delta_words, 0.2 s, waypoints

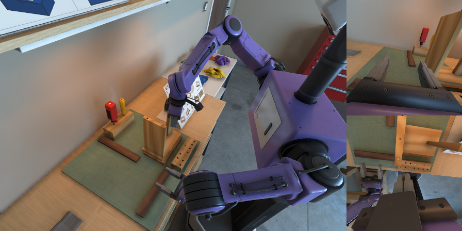R 55 574 537, 0 100 0, 19 1 98, 6. L 23 746 373, -88 0 48, 48 0 88, 72. Base. Camera 874, 6 70 71, 100 -9 0

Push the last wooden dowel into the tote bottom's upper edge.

R left 51 up 34 away 19 tipaway 0 close 6 L right 0 B500500500
